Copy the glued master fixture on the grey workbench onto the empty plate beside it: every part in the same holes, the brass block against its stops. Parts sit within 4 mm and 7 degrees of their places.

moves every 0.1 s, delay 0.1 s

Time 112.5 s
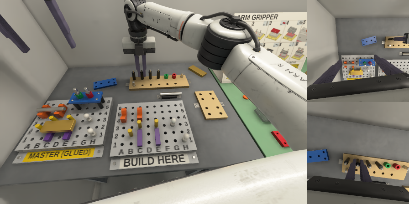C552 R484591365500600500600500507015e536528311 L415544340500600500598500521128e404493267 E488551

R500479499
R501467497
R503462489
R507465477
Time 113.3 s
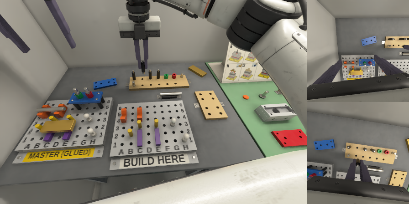C552 R488570351500600502600500507015e552517312 L415544340500600500598500521128e404493267 E488551

R516509447
R515514448
R514517451
R513518457e518505498
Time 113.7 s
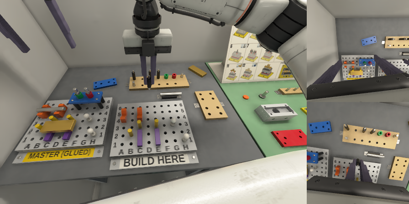C552 R495573328499600502600501507015e568519312 L415544340500600500598500521128e404493267 E488551

R510519466
R507519476
R504518485
R502513493
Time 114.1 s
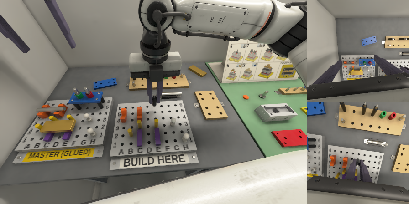C552 R500581313500600501600500507015e575522312 L415544340500600500598500521128e404493267 E488551

R500508498
R500504500
hold
hold
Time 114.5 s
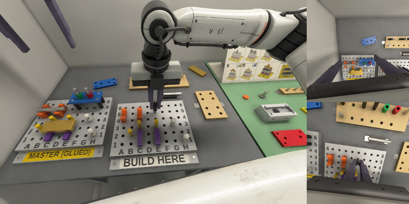C552 R500585311500600500600500507015e575524312 L415544340500600500598500521128e404493267 E488551

hold
R500501500
R500504500
R500506500
R500506500
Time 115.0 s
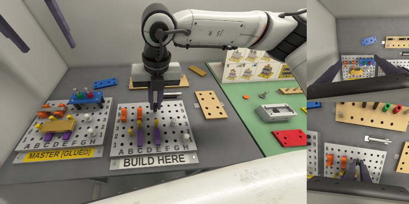C552 R500587311500600500600500507015e575524312 L415544340500600500598500521128e404493267 E488551

R500505500
R500505500
R500504500
hold
